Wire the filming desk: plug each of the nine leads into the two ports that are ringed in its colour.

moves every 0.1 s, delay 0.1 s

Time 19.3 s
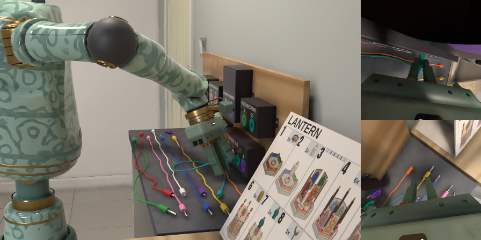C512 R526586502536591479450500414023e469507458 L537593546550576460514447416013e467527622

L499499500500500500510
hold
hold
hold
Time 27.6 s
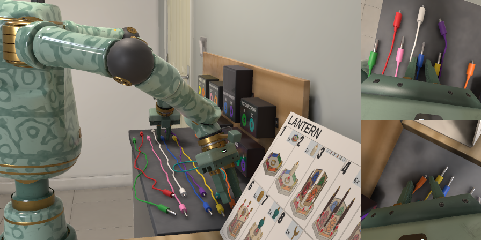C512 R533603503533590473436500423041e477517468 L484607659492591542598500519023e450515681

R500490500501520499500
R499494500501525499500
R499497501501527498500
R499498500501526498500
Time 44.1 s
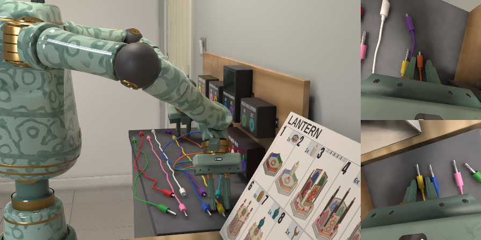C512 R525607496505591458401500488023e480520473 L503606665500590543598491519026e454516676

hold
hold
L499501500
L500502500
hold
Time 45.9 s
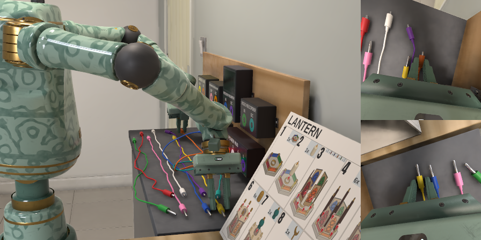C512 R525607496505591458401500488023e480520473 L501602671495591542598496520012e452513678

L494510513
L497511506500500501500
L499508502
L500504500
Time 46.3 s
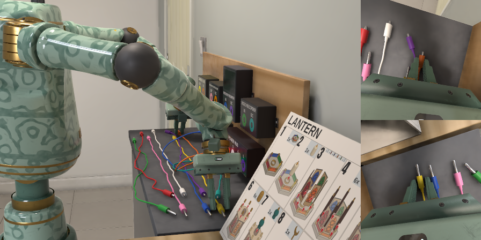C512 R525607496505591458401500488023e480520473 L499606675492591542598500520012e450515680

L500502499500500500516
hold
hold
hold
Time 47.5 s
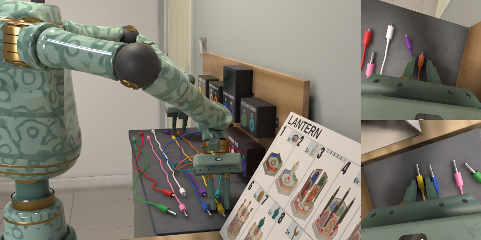C512 R525607496505591458401500488023e480520473 L499602675492591542598500519028e450513681

L500492500
L500496500
hold
hold
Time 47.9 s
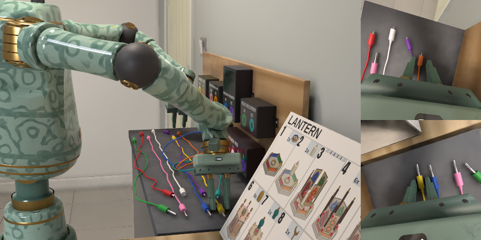C512 R525607496505591458401500488023e480520473 L499599675492591542598500519028e449510682

hold
hold
hold
L500501499
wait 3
R500501500500500500477 L500499500500500500495
hold
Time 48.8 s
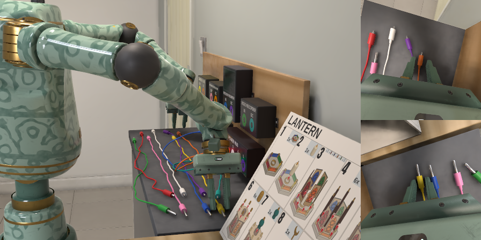C512 R525607496505591458401500488023e480520473 L499599675492591542598500520028e449511682

hold
L500500500
R500497501 L499499501
R499490502500499500500 L496498501
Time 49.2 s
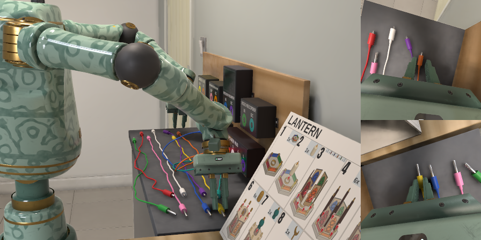C512 R525607496505591458401500488012e480520473 L499599675492591542598500520023e449511682

R499479507500497499500 L492496503
R497469517501493498500 L488494505500501500500
R496460527501489496500 L484492506
R494454536501486495500 L481491507
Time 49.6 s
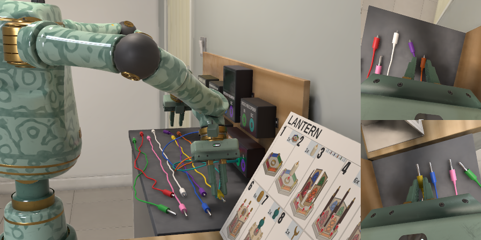C512 R524597501510591460402502480012e480515472 L496597677492591542598500519023e447509684

R494451541501485495500 L479490508
R494450542502484495500 L479490508
R494451543503484495500 L479490508500501501500
R494451544503483495500 L480490508
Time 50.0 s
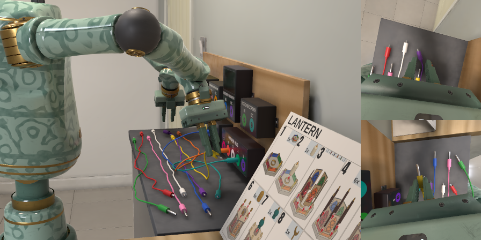C512 R522577518526590466410511459012e480503474 L487593680493591542598499518023e440505690

R493455547503483495500 L479490508
R492461553504482494500 L479490508
R491472558505481494500 L481490507500501500500e478502514
R491485563505480495500 L484492506
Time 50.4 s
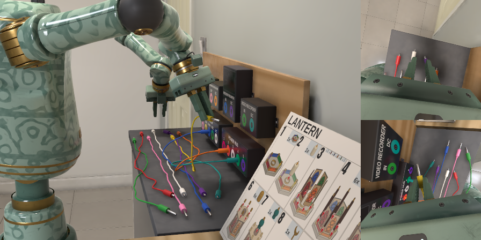C512 R518559539541589479424520438012e481493480 L479589683493591542599500517023e433502695

R491498566505481495500 L487494505
R491509566506482496500e513514537 L492496504
R490515565506482496500e512519537 L495498502
R490517564506482496500e510522537
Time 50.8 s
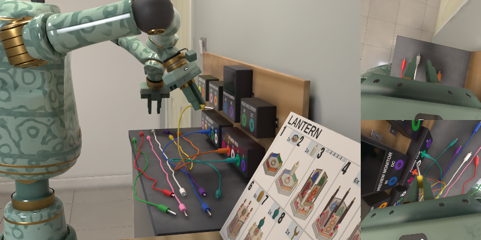C512 R514559566550587498445529422012e486493495 L474587685493591542599500516023e426502699

R490518565506482497500e507521540 L499499500
R491518566507483497500e505523537
R491518565507483497500
R490519565507482498500
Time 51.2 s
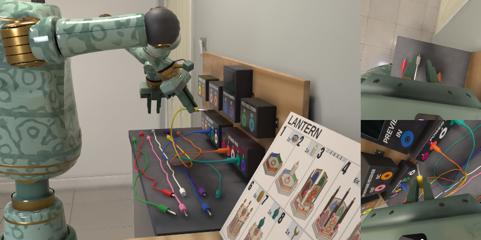C512 R510567593552584518468538413012e489502512 L474586686493591542599500516023e425502700

R490518565507482499500
R490519564507482499500
R491522563507482499500
R492528560508482499500
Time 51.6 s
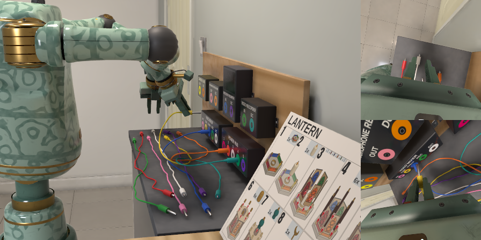C512 R506574621546581538491546412012e488512528 L474586686493590542599500516023e425502700

R494533549507483499500
R497537532506486500500
R502533517504490500500
R507523507502493500500
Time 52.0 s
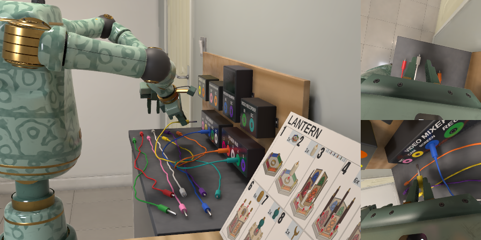C512 R503588639535577553510554416012e483526539 L474586686493591542599500516023e425502700

R508513502501496500500
R505506500
R502503499
R501501499
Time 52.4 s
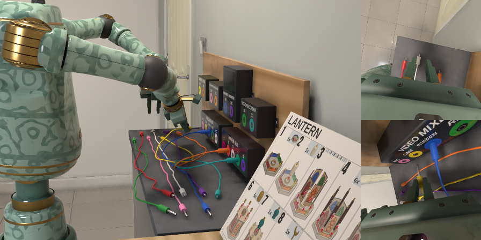C512 R506593641533576556515555418012e481531540 L474586686493591542599500516023e425502700

hold
hold
hold
hold
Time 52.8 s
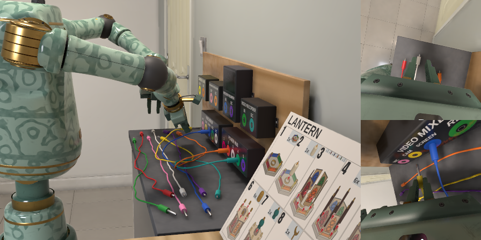C512 R506593641533576556514555418012e481531540 L474586686493591542599500516023e425503700

hold
R502499501500499500500
R506499502
R510499502
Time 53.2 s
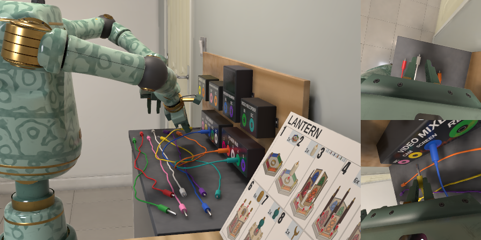C512 R507593641532576557515555418012e481531540 L474586686493590542599500516023e425503700

R512499502
R512500502
R512500501
R512499502
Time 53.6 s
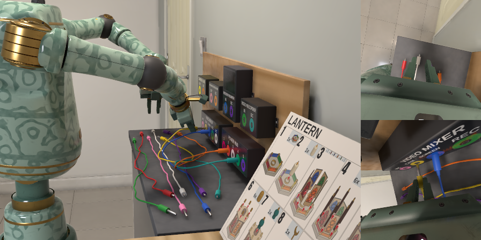C512 R512593642532576556515555418012e481531542 L474586686493590542599500516023e425502700

R512499502
R511499501500500499500
R513499500501500498500
R514498500501500498500
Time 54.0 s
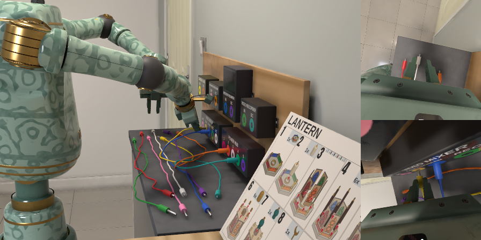C512 R516593643531576557515555418012e479532544 L473586685493590542599500516023e425503700

R514498500
R516498500
R518498500500501497500
hold
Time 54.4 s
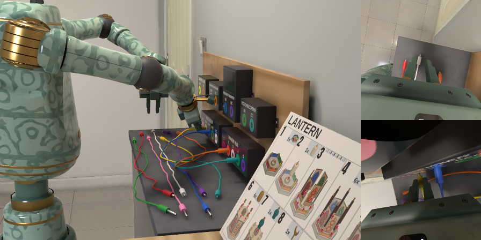C512 R518593643530577557516555418012e479532545 L473586685493590542599500517023e425503700

L501500500
R511498498
hold
R511498498
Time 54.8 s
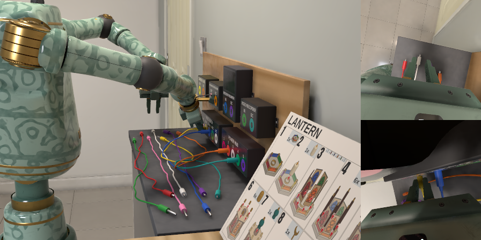C512 R519593643530576557516555418012e478532546 L473586686493591542599500517023e425502700

R513498498501502496500
R515499498
hold
R514498497
hold
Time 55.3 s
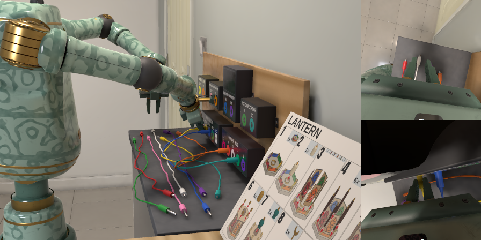C512 R519593643531576557516555418012e478533546 L473586686493591542599500517023e425502700

hold
R506498499500502498500
R500498500500502499500
R499498500
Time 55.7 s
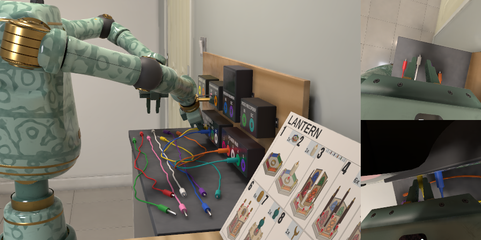C512 R519593643531576557516555418012e478532546 L473586686493591542599500517023e425502700

hold
hold
hold
R499498499500500500511
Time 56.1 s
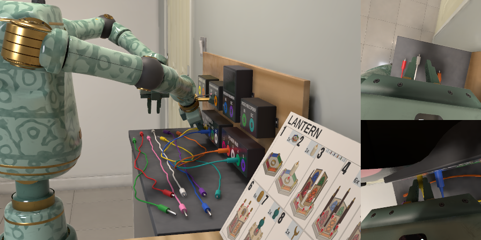C512 R519593643532576557515555418012e478532546 L474586686493591542599500516023e425502700

hold
hold
hold
hold
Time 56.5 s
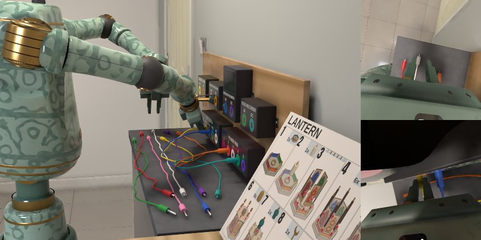C512 R519593643532576557515555418012e478532546 L474586686493591542599500516023e425502700

hold
R499499499
R497495496 L500502500
R494488490 L500505500
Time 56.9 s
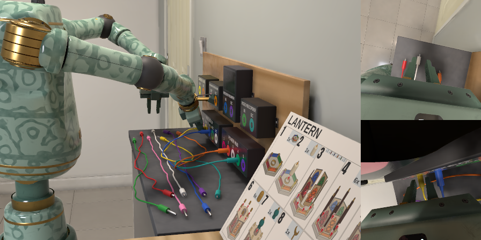C512 R519593643532576557515555418023e478532546 L474586686493590542599500516023e425502700

R491477483499502499500 L499509499500501500500
R489470476498505500500e515478472 L499512499
R490471462495512500500e515474469 L499515499499502500500
R492477448493520500500 L500517499
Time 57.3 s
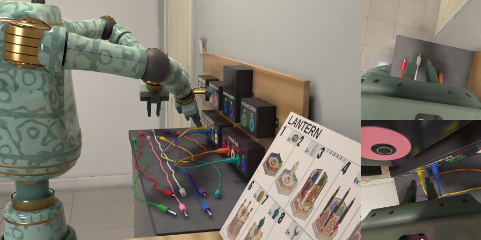C512 R516585637534576555513554417023e484525537 L474590685493590542599500516023e426504699

R493486438491524500500 L500517499500500500500
R493493434491524501500 L500513499500498500500
R493498431491524502500 L500509500
R492500431490525503500 L499505500500499499500
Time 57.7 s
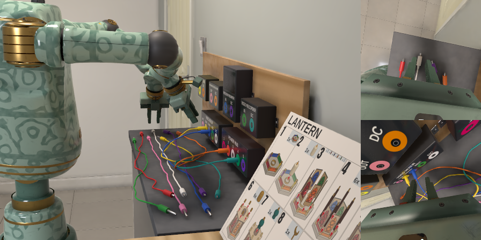C512 R513578613548581533486544411023e489514524 L474597685493591541599501516023e428508698

R492501431490525504500 L499502500500499499500
R492501431491525505500 L499501500500499500500
R493500431492524505500
R493500431492524506500
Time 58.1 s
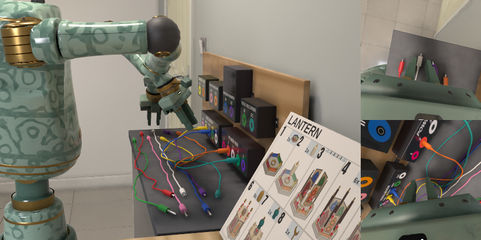C512 R510578584551586506454532417023e490506513 L474599685493591541598500517023e429509698

R492502431492524507500e497494467
R492504431492525507500e496499465
R492508432493525507500
R492514434494525508500
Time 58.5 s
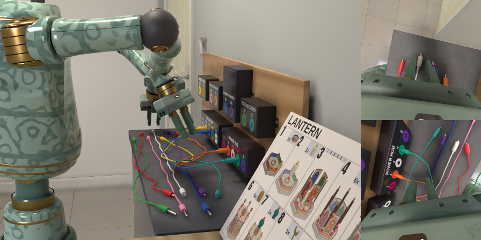C512 R507579555541589481426520435023e489503499 L474599685493591541598500517023e429509698

R493522438495525509500
R493530442495524509500
R494531453496520507500
R495528465497516505500
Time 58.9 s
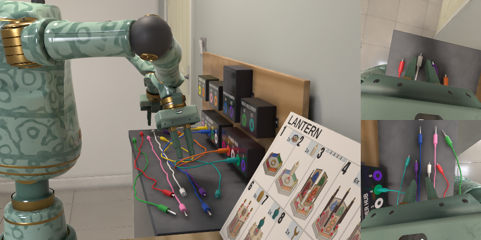C512 R504588530520591463407506464023e485507484 L474599685493591541598500517023e429509698

R497522479499511503500
R498517489500507502500
R499509497500504501500
R500504499
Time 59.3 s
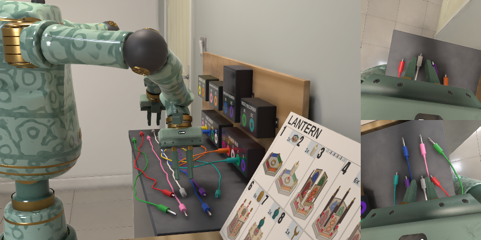C512 R503598519508591459402500481023e483514479 L474599685493591541598500517023e429509698

hold
hold
hold
R499502504500500499496 L500503499
R498506507 L500507499
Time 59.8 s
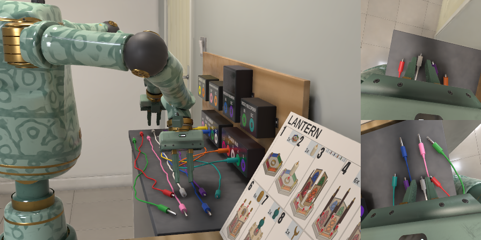C512 R503599519507591459402500483023e483515480 L474599685493591541598500517023e429509698

R498509508 L500510499
R499510506500499500500 L500511499
R499510504 L499511499
R500509501 L499510500
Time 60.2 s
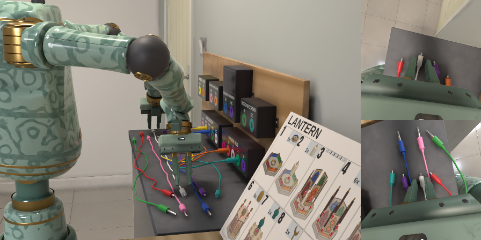C512 R503602522508591459402500482019e485517483 L474603685492591541598500517023e430511697

R500508500 L499509500
R499507500 L500507500
R499505500 L500504500
R500504499 L499503500
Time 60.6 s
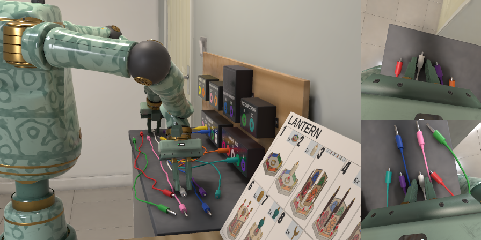C512 R503606522508591459402500482019e485519484 L474607685492591541598500517023e431513697

hold
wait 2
R500501500
hold
R499501500
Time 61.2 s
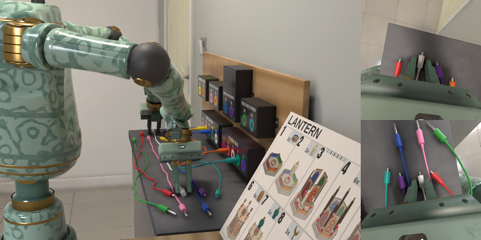C512 R503607522508591459402500482019e485520484 L474607685493591541598500517023e431514697

L500501500
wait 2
R499501500500500500481 L499501500500501500477
hold
R501501501500500500500
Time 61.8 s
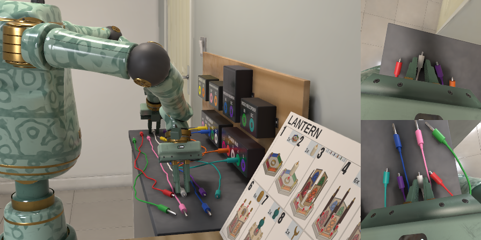C512 R502607522508591459402500482013e485520484 L474607685494591542599499517013e431514697

hold
R501497501 L500497500
R501490501 L500490499
R501481500500495500500 L502480494500504500500
